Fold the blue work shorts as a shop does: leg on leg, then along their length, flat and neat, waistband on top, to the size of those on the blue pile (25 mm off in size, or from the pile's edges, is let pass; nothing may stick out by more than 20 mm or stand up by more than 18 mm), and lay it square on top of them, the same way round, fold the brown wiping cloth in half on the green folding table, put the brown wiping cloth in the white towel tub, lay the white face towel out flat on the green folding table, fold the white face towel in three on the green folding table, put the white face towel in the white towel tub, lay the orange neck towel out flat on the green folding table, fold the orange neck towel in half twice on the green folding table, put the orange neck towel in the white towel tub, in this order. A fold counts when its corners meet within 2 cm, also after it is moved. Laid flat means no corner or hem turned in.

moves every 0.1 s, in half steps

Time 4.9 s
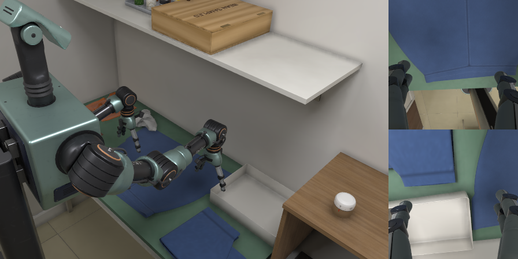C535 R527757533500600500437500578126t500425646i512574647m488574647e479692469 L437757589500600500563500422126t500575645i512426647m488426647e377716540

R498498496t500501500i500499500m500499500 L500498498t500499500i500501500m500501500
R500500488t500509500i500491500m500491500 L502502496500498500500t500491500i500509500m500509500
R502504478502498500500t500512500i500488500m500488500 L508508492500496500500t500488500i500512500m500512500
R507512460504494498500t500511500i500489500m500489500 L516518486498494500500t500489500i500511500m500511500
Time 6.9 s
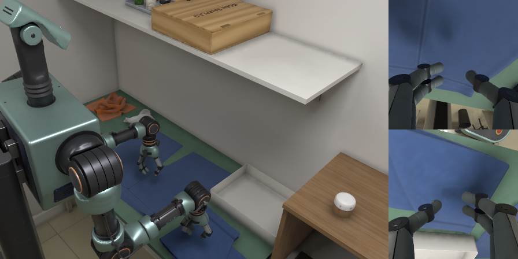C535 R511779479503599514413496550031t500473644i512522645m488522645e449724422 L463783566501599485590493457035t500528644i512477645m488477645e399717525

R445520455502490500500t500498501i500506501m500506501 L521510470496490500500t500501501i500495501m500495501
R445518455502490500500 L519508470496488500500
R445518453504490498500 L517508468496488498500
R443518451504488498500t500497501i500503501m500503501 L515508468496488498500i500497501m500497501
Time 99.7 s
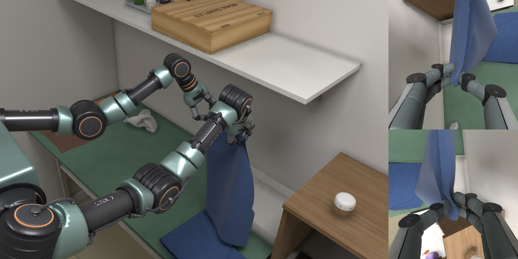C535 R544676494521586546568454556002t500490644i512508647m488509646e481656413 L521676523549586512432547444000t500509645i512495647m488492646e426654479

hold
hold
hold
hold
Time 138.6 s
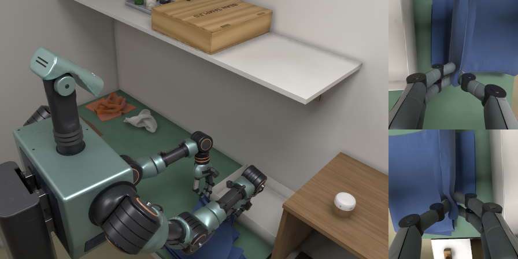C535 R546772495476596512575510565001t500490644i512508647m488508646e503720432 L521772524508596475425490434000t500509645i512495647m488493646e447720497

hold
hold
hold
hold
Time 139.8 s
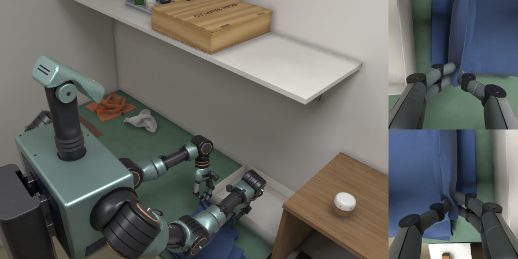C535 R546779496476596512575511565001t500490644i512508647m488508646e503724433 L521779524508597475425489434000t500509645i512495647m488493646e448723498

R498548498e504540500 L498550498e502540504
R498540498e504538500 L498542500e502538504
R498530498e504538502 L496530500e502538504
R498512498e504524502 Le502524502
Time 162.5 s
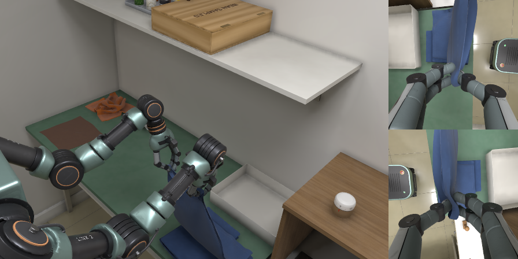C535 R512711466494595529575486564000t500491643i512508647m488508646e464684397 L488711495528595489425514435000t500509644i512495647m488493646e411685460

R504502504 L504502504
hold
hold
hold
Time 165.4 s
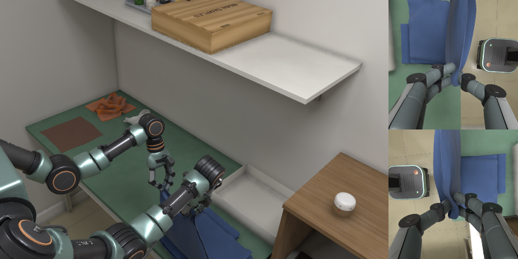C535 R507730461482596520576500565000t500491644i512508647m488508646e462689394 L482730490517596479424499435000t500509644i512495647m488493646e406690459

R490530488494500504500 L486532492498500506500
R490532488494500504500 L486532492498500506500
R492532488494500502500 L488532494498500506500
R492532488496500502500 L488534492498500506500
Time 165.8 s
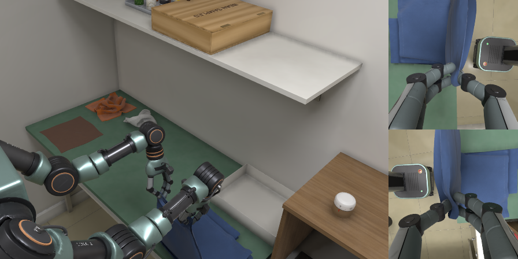C535 R504738459479596516576506565000t500491644i512508647m488508646e461690393 L480738488513596476424494435000t500509644i512495647m488493646e405691458

R492532490496500504500 L488532494498500506500
R492534490494500504500 L488532494498500506500
R494530490494500502500 L490530494498500506500
R494524490496500502500 L490526494498500504500
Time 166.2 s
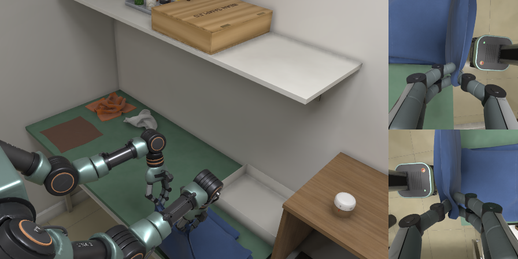C535 R503745458476596512575511565000t500491644i512508647m488508646e461690393 L478745487508596475425490435000t500509644i512496647m488493646e405691459

R494518492 L490518496498500504500m500522488
R496514494498500500500 L492514498
R498506496498500500500
L496500500
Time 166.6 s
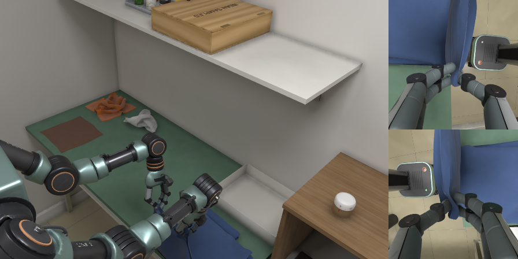C535 R502749457475596511575512564000t500490644i512508647m488508646e462690393 L477749486507596473425487435000t500509644i512496647m488493646e405690459

hold
hold
hold
B506500500
B517500500
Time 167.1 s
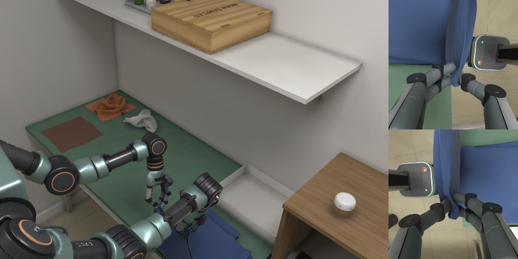C535 R503748458475596511575512564000t500490644i512508647m488508646e462690393 L478748487507596474425488435000t500509644i512496647m488493646e406691459

B531500500
B540501500
B545501500
B542500500
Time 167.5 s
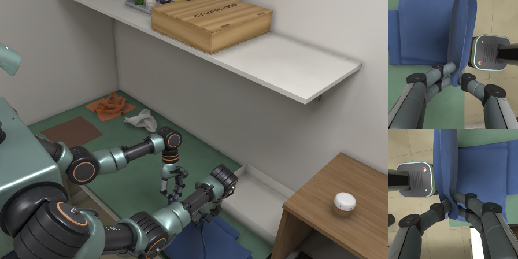C535 R517749470475596511575513564000t500490644i512508647m488508646e475689404 L493749499507596473425487435000t500509644i512496647m488493646e418690470

B535500500
B523500500
R486488484
hold
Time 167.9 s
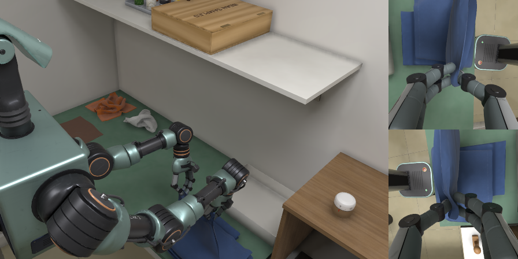C535 R524749476475596511575513564000t500490644i512508647m488508646e482690410 L500749505506596473425487435000t500509644i512496647m488493646e426691476

hold
hold
hold
hold
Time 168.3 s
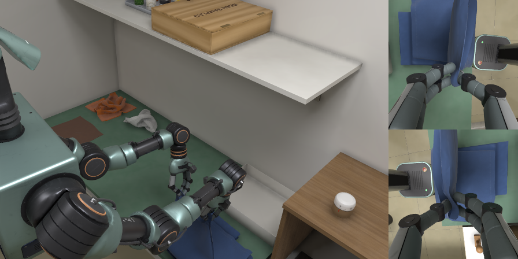C535 R522749474475596511575512564000t500490644i512508647m488508646e482690410 L498749503507596474425488435000t500509644i512496647m488493646e426690476

hold
hold
hold
hold
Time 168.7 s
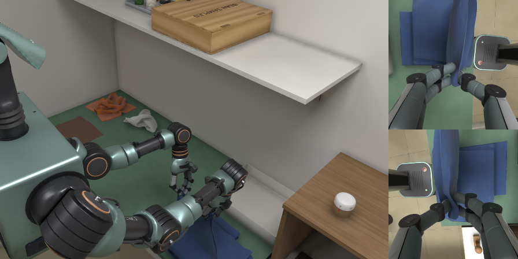C535 R523749475475596511575512564000t500490644i512508647m488508646e482690410 L498749504507596474425487435000t500509644i512496647m488493646e426691476

R496496498 L496496498
R500502500 L500502500
R502512500e506506502 L500512500e504508506
R500524498e506524502 L498524500e502524504
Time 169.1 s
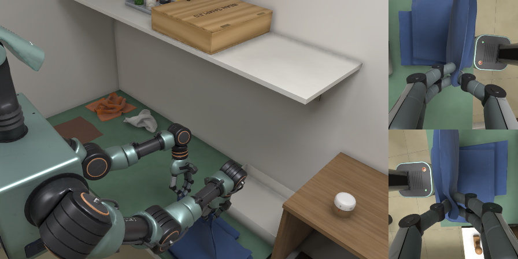C535 R523751475475596511575512564000t500491644i512508647m488508646e482690410 L498751504507596474425488435000t500509644i512496647m488493646e426691476

R498536496e504536500 L496536498e502536504
R498544496e506538500 L496546498e502538506
R498548496e506538502 L496550498e502538506
R498542498e506536502 L498542500e502536506
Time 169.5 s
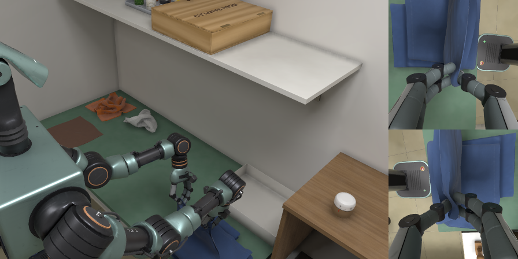C535 R523761475475596511575512564000t500490644i512508647m488508646e482700410 L498761503507596474425487435000t500509644i512496647m488493646e426700476

R500536498e506536502 L498536500e502536506
R498538498e506536502 L498538500e502536506
R498538498e506536502 L496538500e502536504
R498538498e506536502 L496538500e502536504
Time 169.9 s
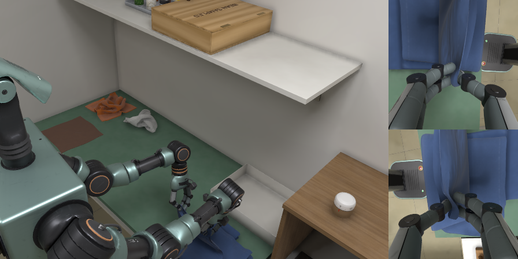C535 R523771475475596511575512564000t500490644i512508647m488508646e483708410 L498770504507596474425488435000t500509644i512496647m488493646e426709477

R498536498e506536502 L496536498e502536504
R498536498e504536502 L498536498e502536504
R498534496e504538502 L498534500e504536504
R498526496e504538502 L498528500e502538504
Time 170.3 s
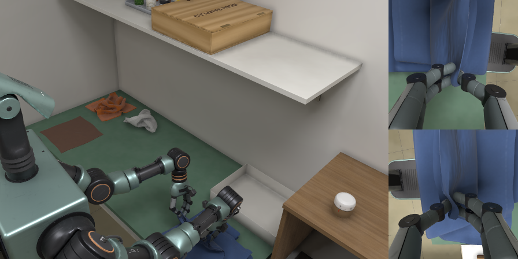C535 R523779475475596511575512564000t500490644i512508647m488508646e482718410 L498779504507596474425488435000t500509644i512496647m488493646e426718477

R500514498e504524502 L498514500e502524504
hold
hold
L496496498
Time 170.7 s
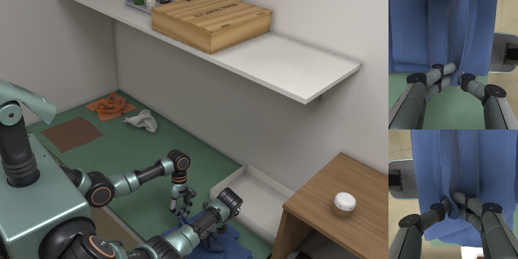C535 R523780475475596511575512564000t500490644i512508647m488508646e482721410 L498780504507596474425488435000t500509644i512496647m488493646e426722476

hold
hold
B501500500
B507500500
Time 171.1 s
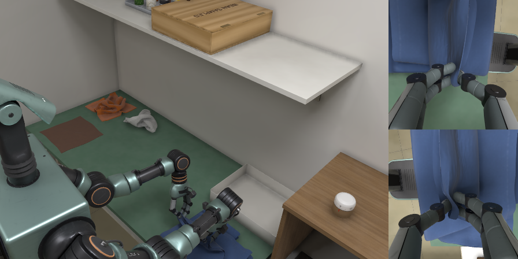C535 R523780475475596511575512564000t500490644i512508647m488508646e482721410 L498780504507596474425488435000t500509644i512496647m488493646e426722476

B519500500
B533500500
B542501500
B545501500
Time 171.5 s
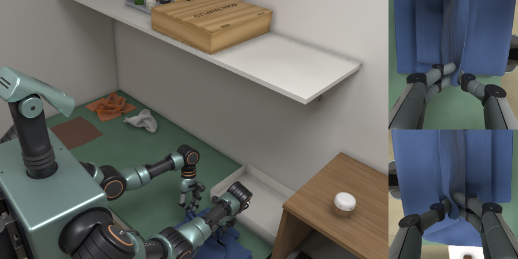C535 R534780484475596511575512564000t500491644i512508647m488508646e492721419 L510780513507596474425488435000t500509644i512496647m488493646e436721485

B542500500
B533500500
R490490490 B520500500
hold
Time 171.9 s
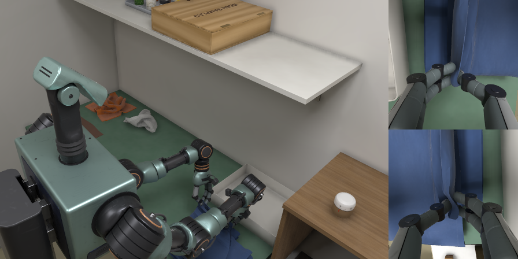C535 R545781493475596510575513564000t500491644i512508647m488508646e503721428 L520780522506596473425487435000t500509644i512496647m488493646e447722494

hold
R494494494
hold
hold
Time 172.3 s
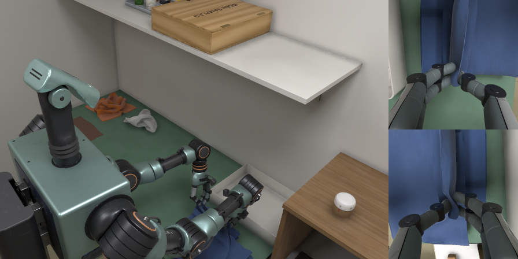C535 R543780492475596511575512564000t500491644i512508647m488508646e503721428 L518780520507596474425488435000t500509644i512496647m488493646e447722494

hold
hold
hold
hold
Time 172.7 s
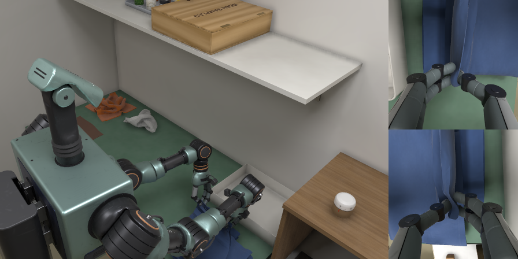C535 R544780492475596511575512564000t500491644i512508647m488508646e503721428 L519780521507596474425487435000t500509644i512496647m488493646e447722494

hold
hold
R500504500 L500504500
R500518498e506514502 L498518500e502514504
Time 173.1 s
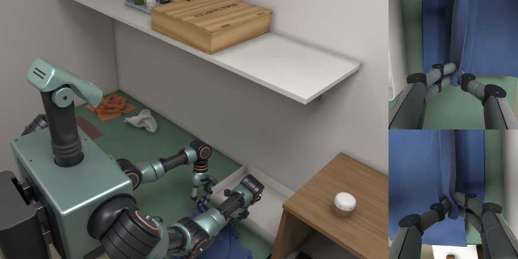C535 R544781492475596511575512564000t500491644i512508647m488508646e503721428 L519780521507596474425488435000t500509644i512496647m488493646e447722494

R498532498e504532502 L496532498e502532504
R496540498e504540502 L496540498e502540504
R498534498e504538502 L498534500e504538504
R498522498e504528502 L498522500e504528504
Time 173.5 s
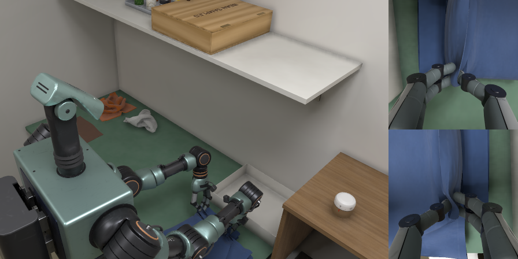C535 R544789492475596511575512564000t500491644i512508647m488508646e503729428 L519789521507596474425488435000t500509644i512496647m488493646e447730494

L498508498
hold
hold
hold
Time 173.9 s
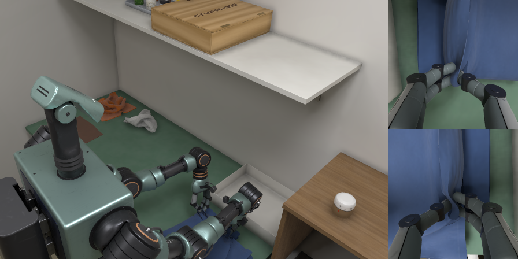C535 R543790492475596511575512564000t500491644i512508647m488508646e503731428 L519790521507596474425488435000t500509644i512496647m488493646e447732494

hold
R502500498 L498500500
R502502500 L500502502
R504504502 L502504504
R506506502 L502506506
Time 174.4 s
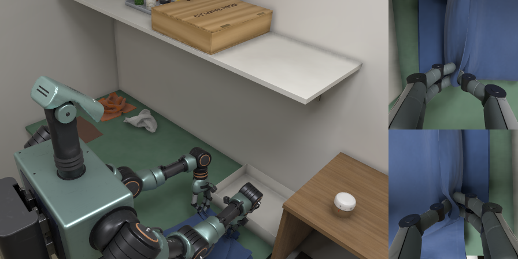C535 R544791493475596511575512564000t500491644i512508647m488508646e504730428 L520790521507596474425488435000t500509644i512496647m488493646e447731495

R508508504498500498500 L504510508502500502500
R508510504 L504512510
R508508504 L502510510
R508508502 L502510510
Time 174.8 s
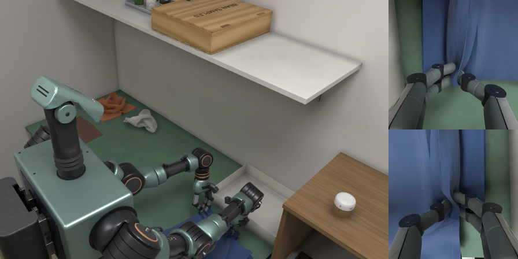C535 R546792495476596510576512564000t500491644i512508647m488508646e506727430 L521792523506596474425487435000t500509644i512496646m488493646e449728497

R506508500498500498500 L500508508
R506506500 L498508506
hold
R504506494
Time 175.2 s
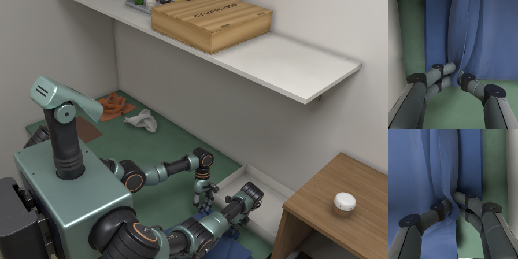C535 R546793496476597510576512564000t500491644i512508647m488508646e508725431 L522793524506596474425488435000t500509644i512496647m488493646e450727499

hold
hold
Lt500473483i500523487
Rt500514492i500487493m500489494 Lt500484491i500511493m500511494
R504502492t500491500i500510499m500511500 Lt500508499i500487499m500489500
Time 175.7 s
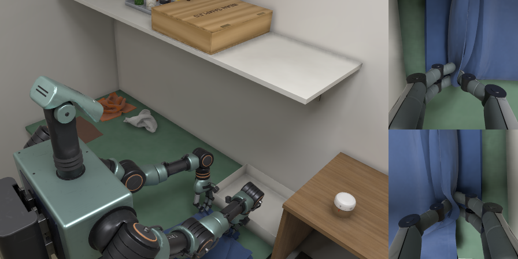C535 R546793496476597510576512564001t500490643i512508647m488508646e508725431 L522793524506596474425488435000t500509644i512495646m488492646e450727499

Rt500475502i500524500m500525501 L498502500502502502500t500526501i500477500m500475501
R502502494t500471503i500527500m500529501 L498502500t500530502i500469501m500471501
Rt500473502i500523500m500521500 Lt500528501i500474501
Rt500482500i500511500m500509500 Lt500519499i500487500m500490500
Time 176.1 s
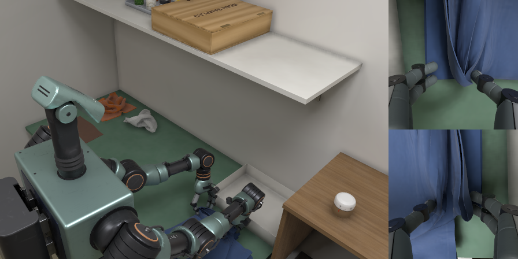C535 R547794495476597509576513564052t500464646i512533647m488534647e508725431 L522794525505597475425487436052t500536645i512468647m488467647e450726499

Rt500489499i500503500 Lt500504500i500496500
Rt500497499i500498500m500498500 Lt500496500
Rt500515498i500490498m500490498
Rt500529495i500482496m500482496 Lt500496500
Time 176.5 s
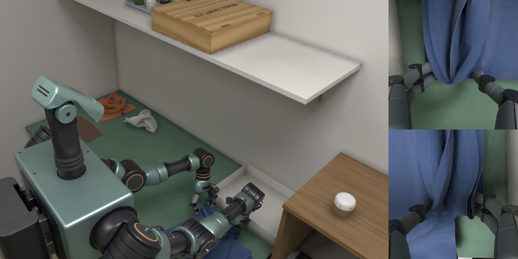C535 R547794495476597509576512564051t500462644i512531646m488531646e508725431 L522794525505597475424487436058t500538645i512464647m488464647e450726499

R498496500t500536491i500476494m500476494 L498496498i500502500m500502500
Rt500524494i500482496 Lt500493499i500507499m500507499
R498496498t500510499i500490499m500490499 L498496498t500488498i500511498m500511498
R500496498t500498504i500498502m500498502 Lt500490499i500508499m500509499
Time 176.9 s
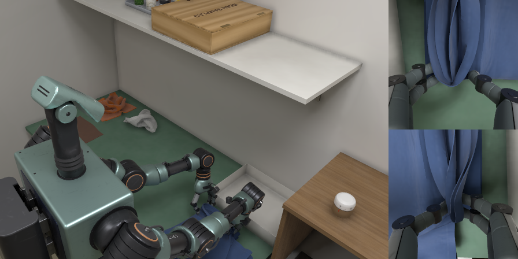C535 R547794495476597509576512564007t500489640i512513642m488512642e508725431 L522793525505597475424487436042t500530644i512471646m488472646e450726498

Rt500495504m500501503 L500496500t500505501i500495501m500495501
Rt500495503i500501502
R498496498t500497502 Lm500492501
Rt500497502i500501501m500501501 L498496498
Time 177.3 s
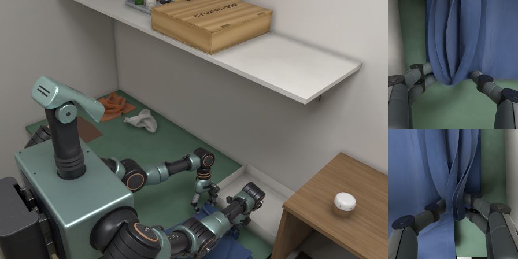C535 R548793495476597509576512564013t500483643i512514645m488513645e508725431 L522793525505597475424487436054t500536645i512465647m488466647e451726499

R498496498i500501501
Rt500498501m500501501 L498496498
Rt500498501 L498496500
R500496500
hold
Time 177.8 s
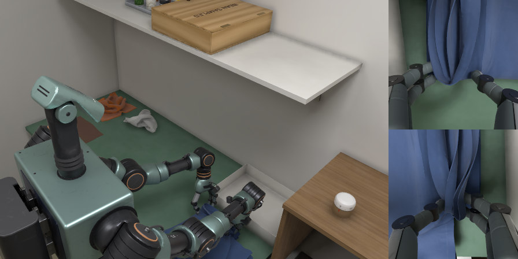C535 R548793496476597509576512564017t500481645i512515646m488515646e509724431 L522793525505597475424487436055t500537645i512465647m488465647e451726499

R498498498 L498498498
hold
Rm500501500
hold
Rt500499500
hold
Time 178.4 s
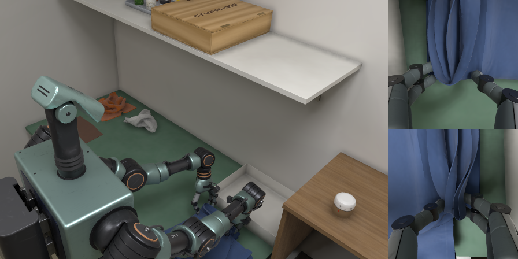C535 R548793496476597509576512564018t500480645i512515646m488516646e509724431 L522793525505597475424487436055t500537645i512465647m488465647e451726499

R496496496
hold
hold
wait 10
Rt500497501i500504501m500504501
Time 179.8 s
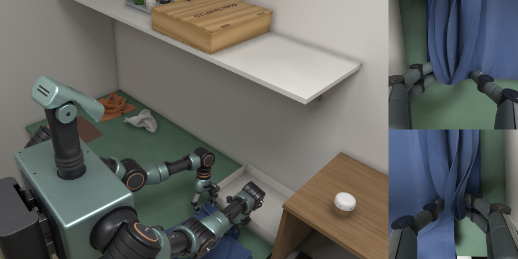C535 R548793495476597509576512564019t500480645i512515646m488516646e508725431 L522793525505597475424487436055t500537645i512465647m488465647e451726499

Rt500489501i500513501m500513501
Rt500484501i500520501m500519501
Rt500485500i500518500m500518500
hold
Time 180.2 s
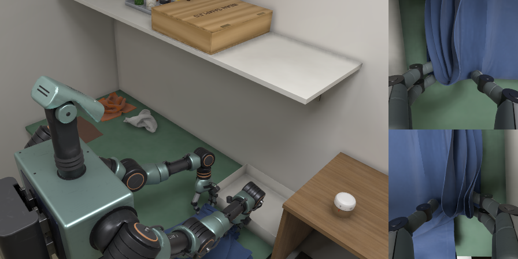C535 R548793495476597509576512564049t500466646i512532647m488532647e508725431 L522793525505597475424487436055t500537645i512465647m488465647e451726499

hold
hold
hold
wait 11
R500496500502500498500 L500496500502500498500
